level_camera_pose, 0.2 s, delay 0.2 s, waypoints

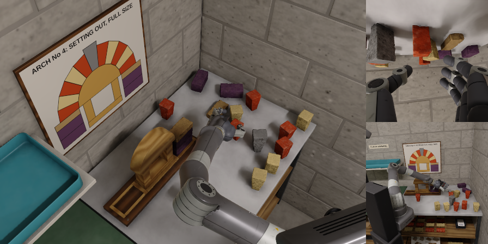R 196 1227 1009, 38 55 75, -85 -11 51, 66, tips 0 -46 176, 30 44 178, 0 44 178, -30 44 178. Base. Camera 1376, 0 77 64, 100 1 0
R549807502538555575415489551066t500500500i500500500m500500500r500500500 B500500500

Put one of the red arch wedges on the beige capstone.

R552810504540549577415489551067 B500500501
